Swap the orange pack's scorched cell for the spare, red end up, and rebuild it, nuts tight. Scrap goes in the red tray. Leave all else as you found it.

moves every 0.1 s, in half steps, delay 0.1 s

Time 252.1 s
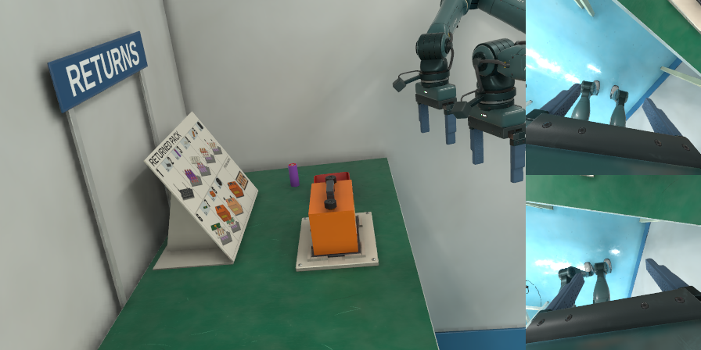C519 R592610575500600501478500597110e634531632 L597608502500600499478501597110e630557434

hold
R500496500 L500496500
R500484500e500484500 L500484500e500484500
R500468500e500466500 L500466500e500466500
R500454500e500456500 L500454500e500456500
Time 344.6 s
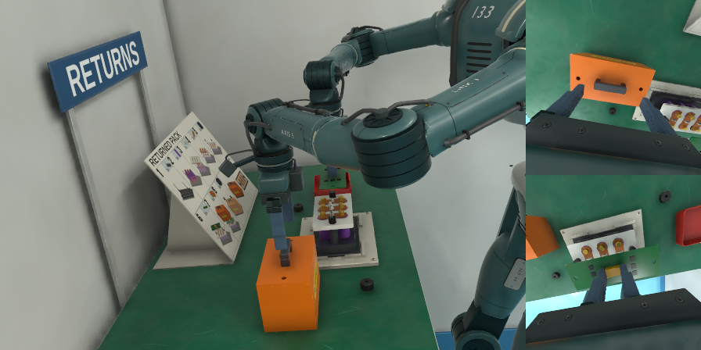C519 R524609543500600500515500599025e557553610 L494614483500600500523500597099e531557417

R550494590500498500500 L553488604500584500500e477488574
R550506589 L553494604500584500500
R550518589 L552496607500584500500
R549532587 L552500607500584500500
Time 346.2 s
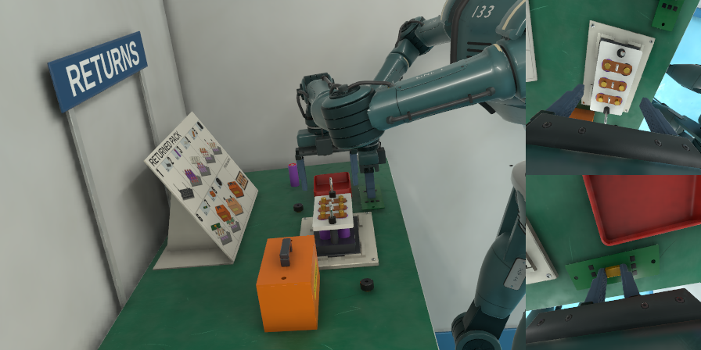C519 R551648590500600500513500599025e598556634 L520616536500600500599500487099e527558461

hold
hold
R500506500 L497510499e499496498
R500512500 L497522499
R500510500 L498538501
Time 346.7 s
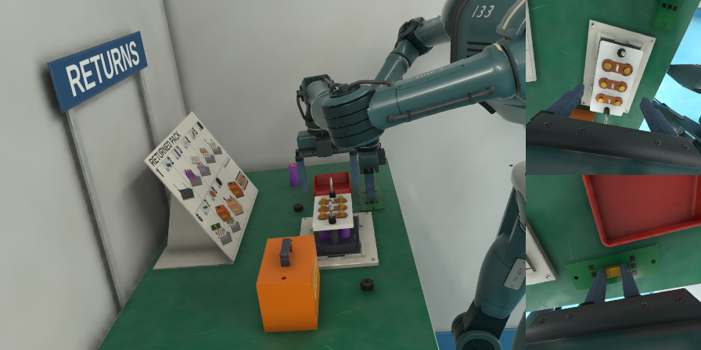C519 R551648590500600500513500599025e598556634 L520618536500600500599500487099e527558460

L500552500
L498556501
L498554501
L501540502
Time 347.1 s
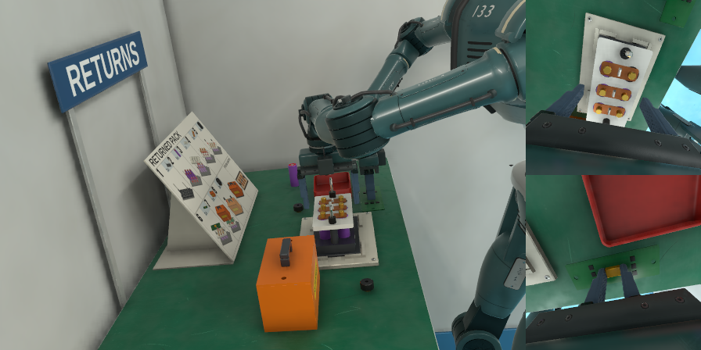C519 R551648590500600500513500599025e598557634 L519627536500600500599500487099e528563461

L500528500
L500514500
hold
hold
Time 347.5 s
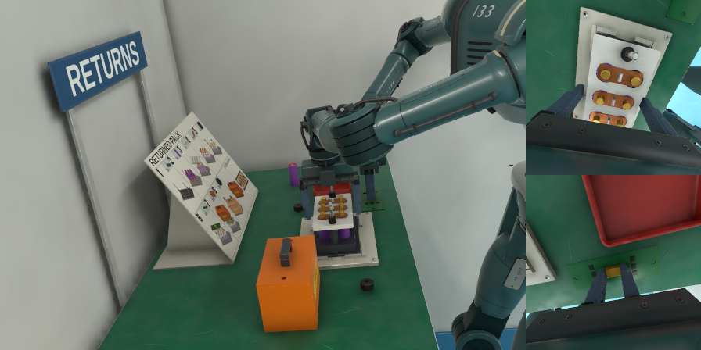C519 R551648590500600500513500599025e598557634 L520634536500600500599500487099e529566462

hold
hold
R500500500
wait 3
R500500500500500500511 L500500500500500500477
hold
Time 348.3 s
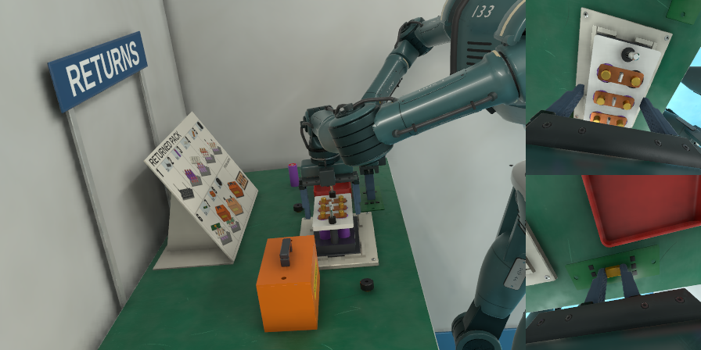C519 R551648590500600500513500599025e598557634 L519634536500600500599500487099e529566462

hold
hold
hold
hold
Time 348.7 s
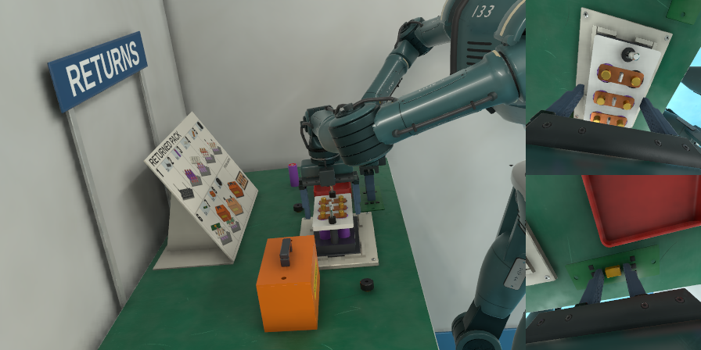C519 R551648590500600500513500599036e598557634 L519634536500600500599500487096e529566462

hold
hold
L500496500
L500484500
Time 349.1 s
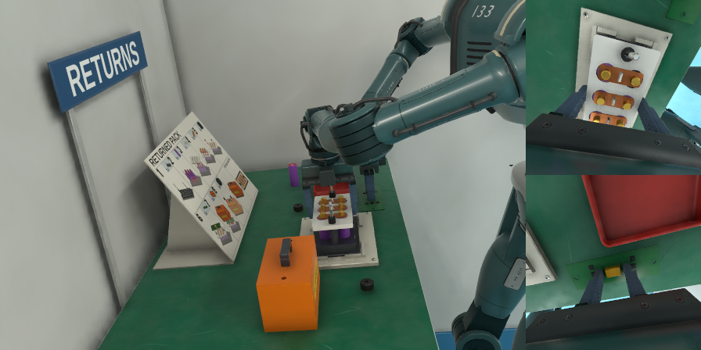C519 R551648590500600500513500599036e598557634 L519634536500600500599500487084e529566462

L500470500500500500490
L500462500
L500458500
L500454500
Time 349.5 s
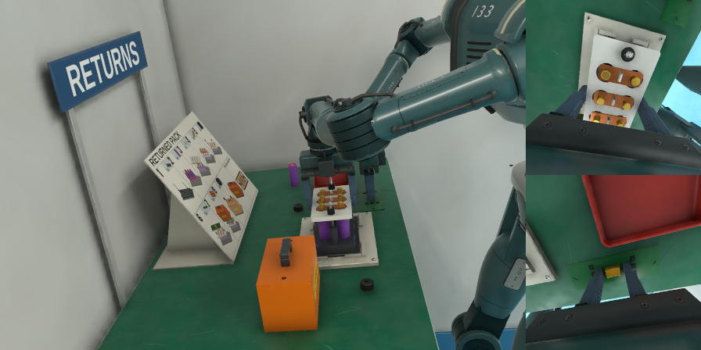C519 R551648590500600500513500599036e598557634 L519627536500600500599500487084e529564461

R500496500 L500454500
R500486500 L500456500
R500466500 L500458494
R500440500 L500462475
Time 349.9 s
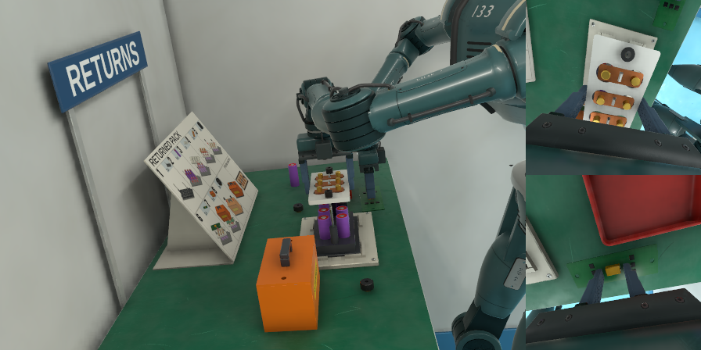C519 R551646590500600500513500599036e598556634 L520617536500600500599500487084e527559460

R495420491500504500500 L500468451
R482418466500516500500 L501478430501500502500e490486427
R472424444500530500500 L502488419e493488418
R464432432500536500500 L500496415
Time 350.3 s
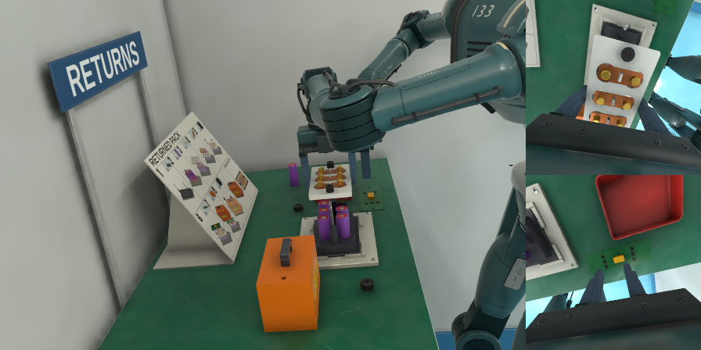C519 R548630585500600500521500598036e600552635 L520611524499600501599501487084e525556450

R460440427500538500500 L500500415
R458448421500540500500 L500502415
R457454418500544500500e410506459 L502504415
R455462414500546500500e407500452 L502504415
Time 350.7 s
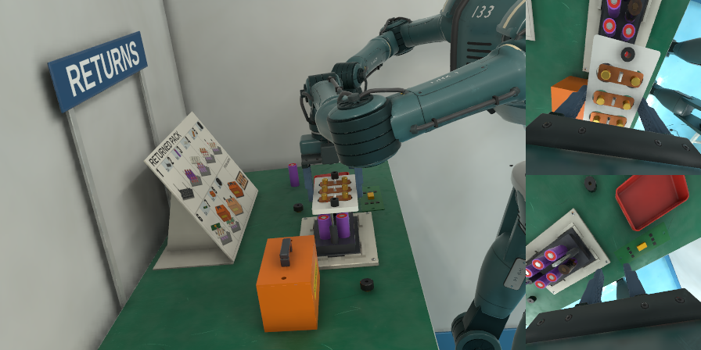C519 R539617569500600500549500587036e584554630 L520612505499600501599501487084e526556432

R455472414500546500500e411504444 L500506415
R456486416498544501500 L500508415
R460500427499538503500 L501506423
R475516453501526502500 L502504444
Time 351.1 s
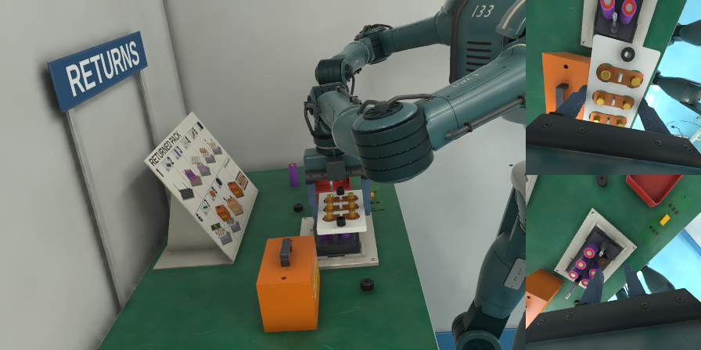C519 R529612550500600500575500566036e565555618 L520613487500600500599500487084e532555414

R488520477500512500500 L501502466
R495512493498504501500 L499500485
hold
hold
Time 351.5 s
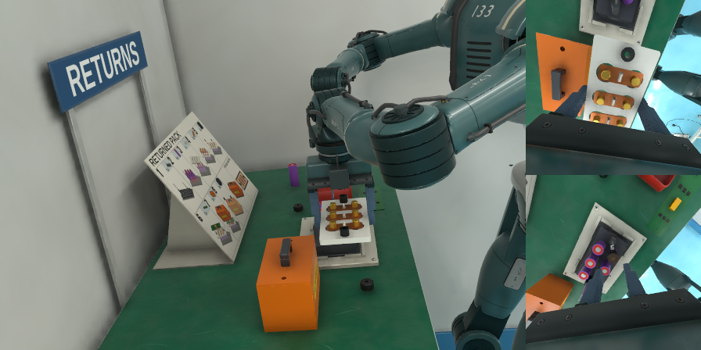C519 R527615546500600500581500559036e560558612 L520614480500600500599500487084e536555406

hold
R500514500
R500528500
R500544500
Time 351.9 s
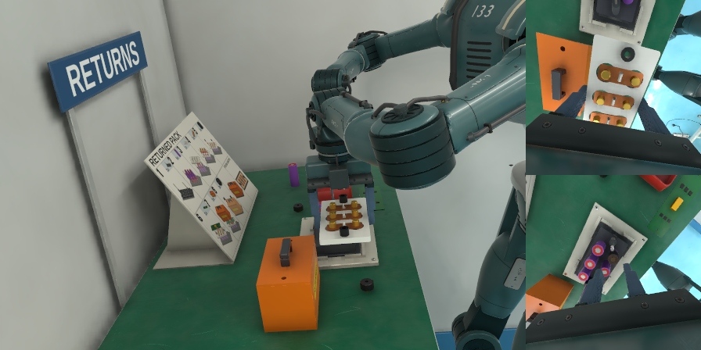C519 R527617546500600500581500559036e560558612 L520614480500600500599500487084e536555406

R500556500
R500560500 L500500500
R500558500
R499546498
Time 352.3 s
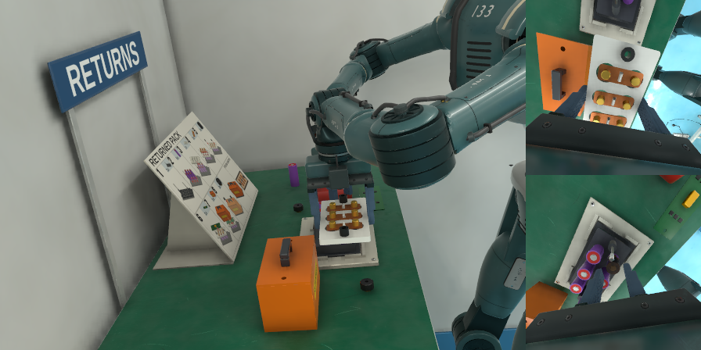C519 R527629546500600500581500559036e561563611 L520614480500600500599500487084e536555406

R500530500
R500514500
hold
R500500500
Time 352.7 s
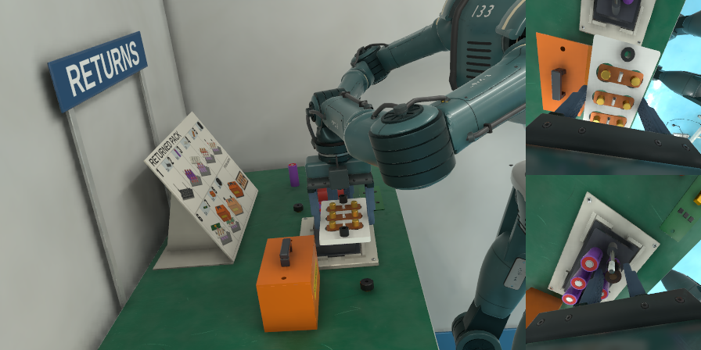C519 R527635546500600500581500559036e561566610 L520614480500600500599500487084e536555406

hold
R500500500500500500483
hold
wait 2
R500498500
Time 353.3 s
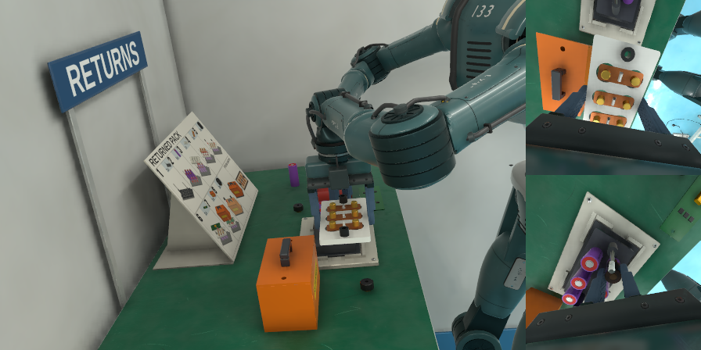C519 R527635546500600500581500559025e561566610 L520614480500600500599500487084e536555406

R500482500500500500492
R500464500
R500442500
R501424502
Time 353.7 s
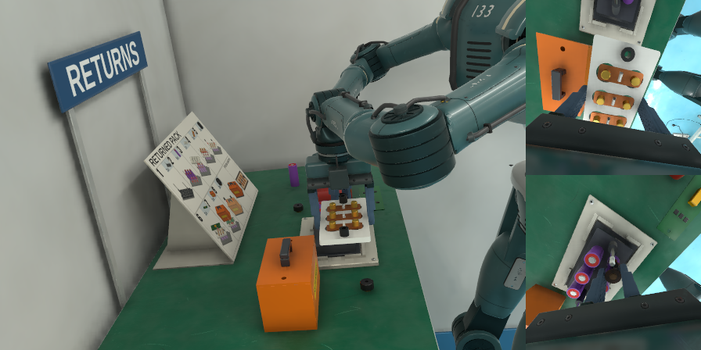C519 R527629546500600500581500559025e561565611 L520614480500600500599500487084e536555406

R501416502
R502420499
R502422499
R500428506
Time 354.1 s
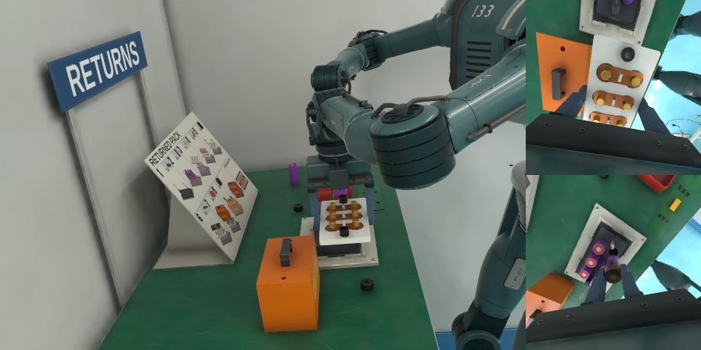C519 R527612546500600500580500559025e560557612 L520614480500600500599500487084e536555406

R500450532
R500476561
R499500587
R499516602
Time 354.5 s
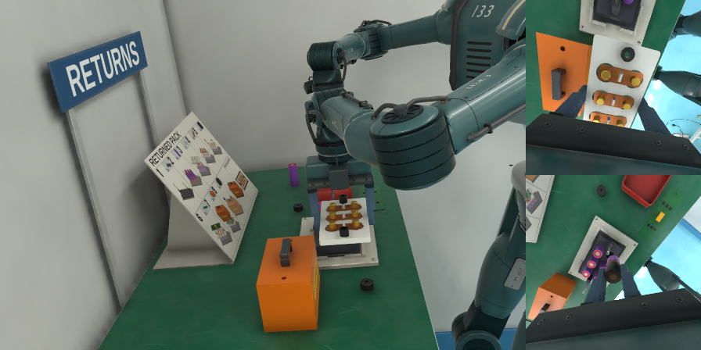C519 R527603555500600500580501559025e563552617 L520614480500600500599500487084e536555406

R501526606
R499530606502498499500
R498534604
R499538602
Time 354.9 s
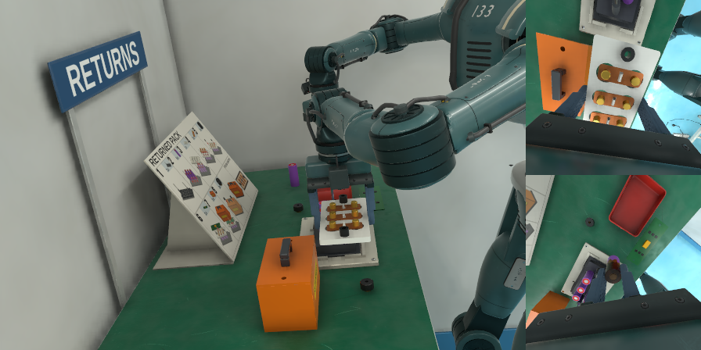C519 R527608578500600500580500560025e579552628 L520614480500600500599500487084e536555406

R499540602500500500500
R501544599
R500550591500498500500e534494512
R499552577
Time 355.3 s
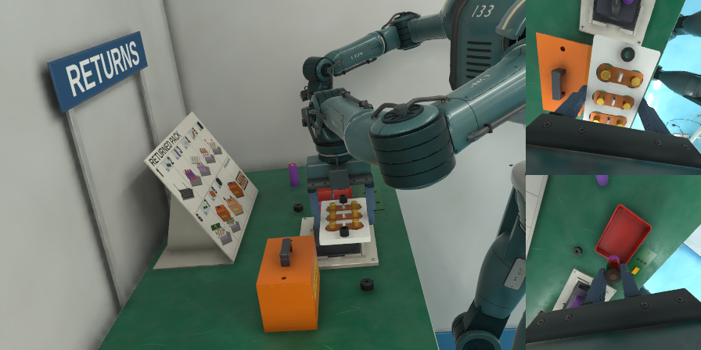C519 R527618600500600500580500560025e591552633 L520614480500600500599500487084e536555406

R499546545
R501538515
R500520500
hold
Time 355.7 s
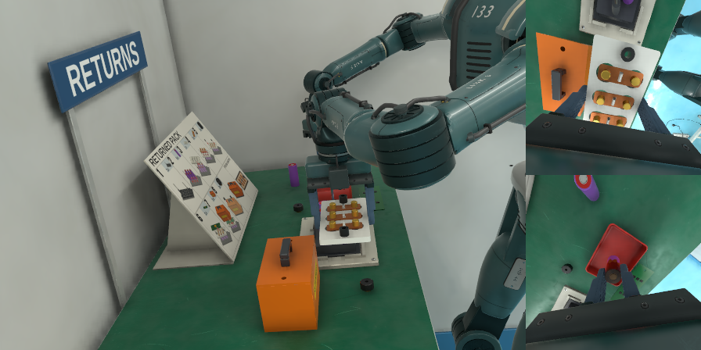C519 R527627608500600500579500561025e594552633 L520614480500600500599500487084e536555406

hold
R501516497
R499532498
R500540500
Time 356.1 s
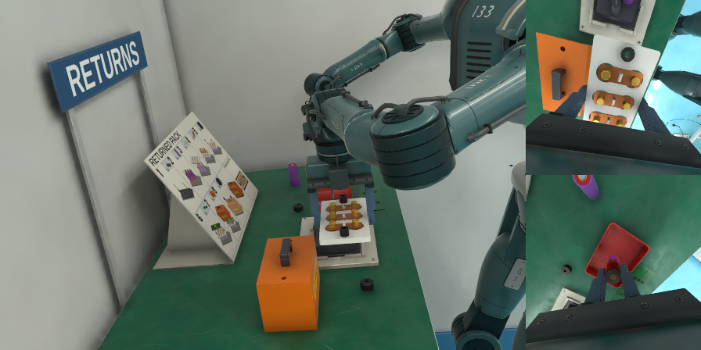C519 R527630608500600500579500561025e593553633 L520614480500600500599500487084e536555406

R500538500
R500530500
R500518500
R500508500
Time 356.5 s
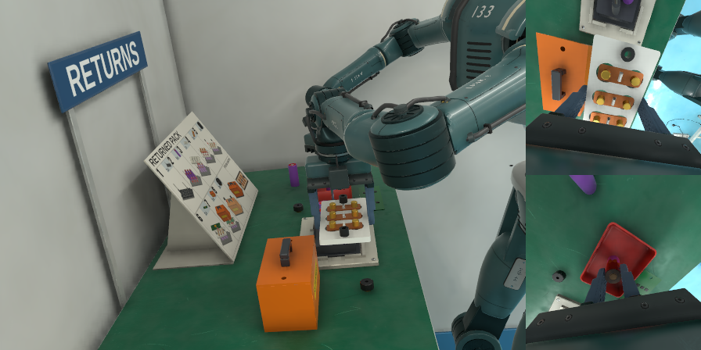C519 R527637608500600500579500561025e592556632 L520614480500600500599500487084e536555406

hold
hold
R500500500
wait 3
R500500500500500500517
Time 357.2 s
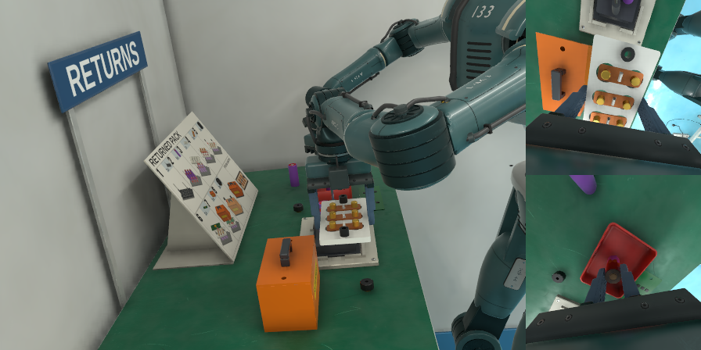C519 R527637608500600500579500561025e591556632 L520614480500600500599500487084e536555406

hold
hold
hold
hold
R500490500
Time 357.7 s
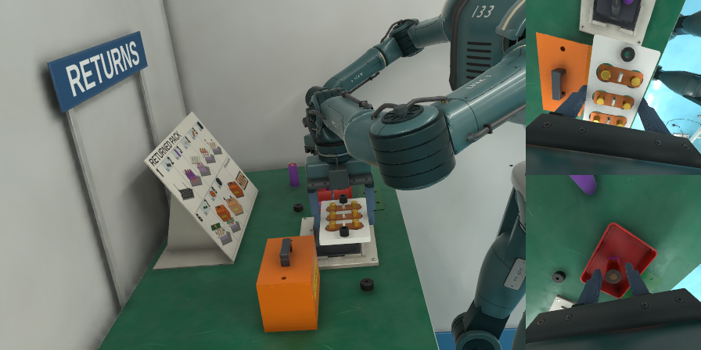C519 R527637608500600500579500561042e591556632 L520614480500600500599500487084e536555406

R502478499
R502464499
R499454503
R478462522
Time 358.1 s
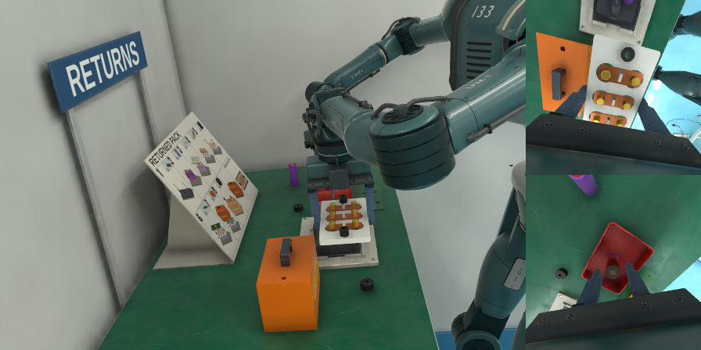C519 R527633608500600500579500561042e593554633 L520614480500600500599500487084e536555406

R453480548
R434494565
R429502571
R431508569500500500500
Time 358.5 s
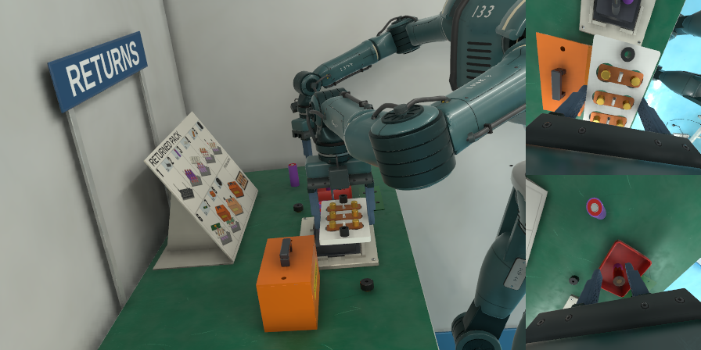C519 R520628615500600500579500561042e588554631 L520614480500600500599500487084e536555406

R433510568
R447508554
R464506536
R481504519
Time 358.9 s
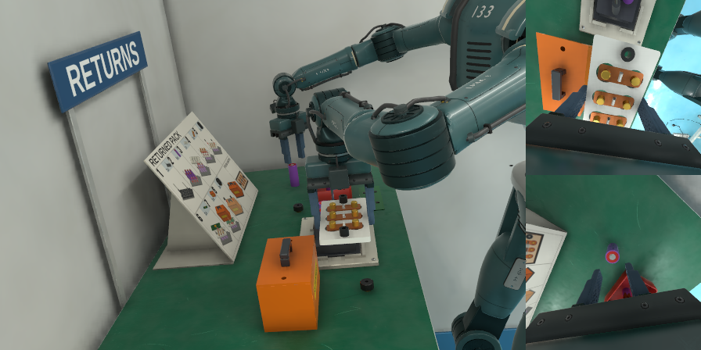C519 R504629631500600499579500561042e576557625 L520614480500600500599500487084e536555406

hold
hold
hold
R505518502
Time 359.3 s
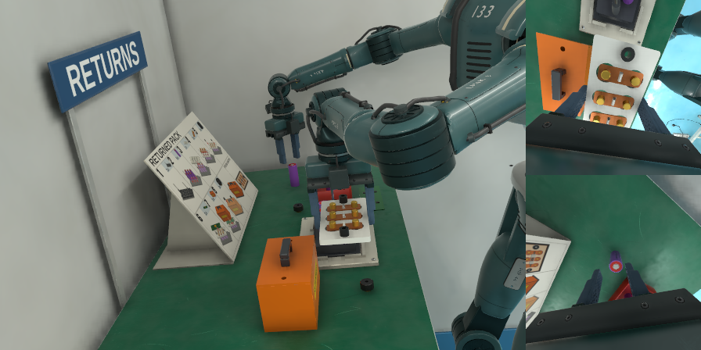C519 R502630633500600500579500561042e574557623 L520614480500600500599500487084e536555406

R508534506
R506542504
R503536501
R502522499
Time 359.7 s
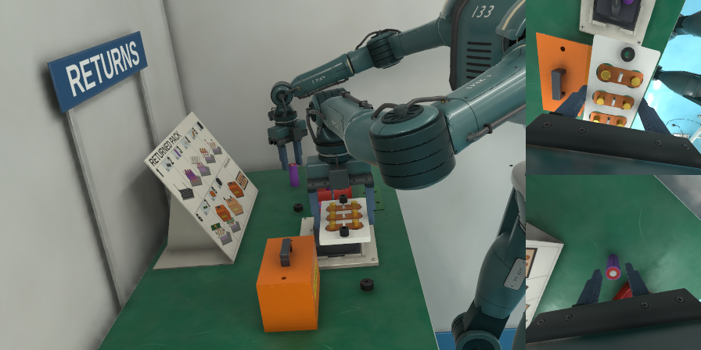C519 R503637634500600500579500561042e574560623 L520614480500600500599500487084e536555406

R500508500
hold
hold
R500500500500500500476
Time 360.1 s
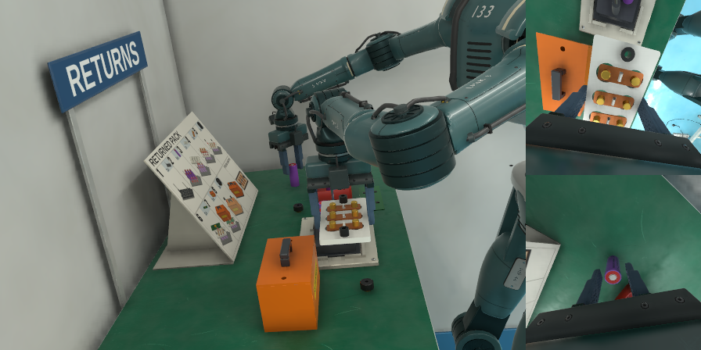C519 R503639634500600500579500561042e573561622 L520614480500600500599500487084e536555406

hold
hold
hold
R500496500
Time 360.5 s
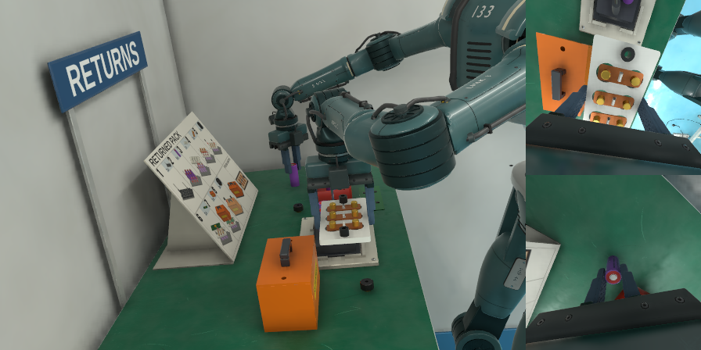C519 R503639634500600500579500561025e573561622 L520614480500600500599500487084e536555406

R500484500
R501470496500500500492
R508456470
R516448442
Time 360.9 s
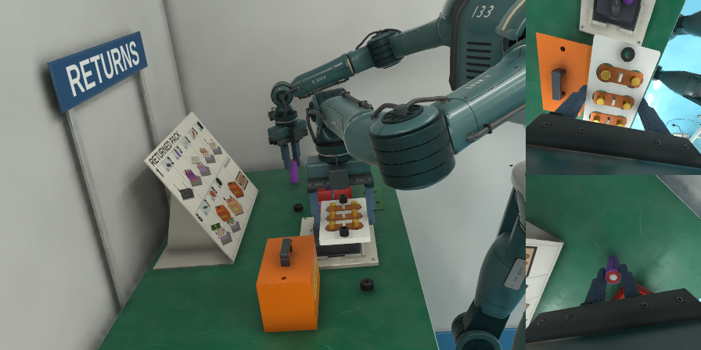C519 R503634633500600500579500561025e574560623 L520614480500600500599500487084e536555406

R522446424
R525450413
R525454409
R525456409e509480507
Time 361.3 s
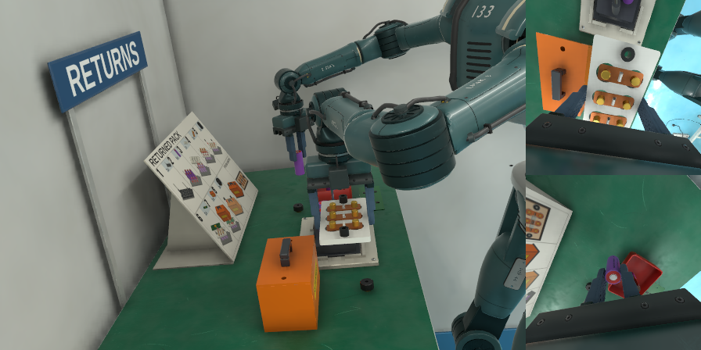C519 R508623616500600500579500561025e580555627 L520614480500600500599500487084e536555406

R526458404500502500500
R526460404
R524462405
R526462404
